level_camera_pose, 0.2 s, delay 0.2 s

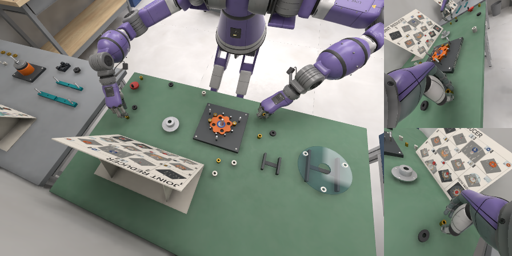R -364 644 458, 0 100 0, 15 0 -99, 25, tips 15 27 125, 24 67 125, 6 67 126, -10 40 65. L 273 678 427, 0 100 0, 94 0 33, 7, tips 15 -35 124, 24 -55 126, 7 -58 125, -10 -43 56. Base. Camera 696, -7 88 48, 100 8 0
R409661365500600500515500401025t500500500i500500500m500500500r500500500 L568669357500600500594500533007t500500500i500500500m500500500r500500500 B500500500

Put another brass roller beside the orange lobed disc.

R405661365500600500515500401025 L568669357500600500594500533000t502488496i498506498m499506498
